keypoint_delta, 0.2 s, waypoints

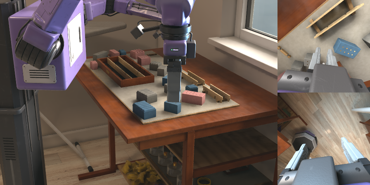R 80 360 919, 0 100 0, -8 0 -100, 94. L 159 600 1835, 0 100 0, -38 0 -93, 20. Base. Camera 679, 0 37 93, 100 1 0

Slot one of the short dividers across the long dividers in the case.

R500500500 L536500489489501509512500495 B500500500
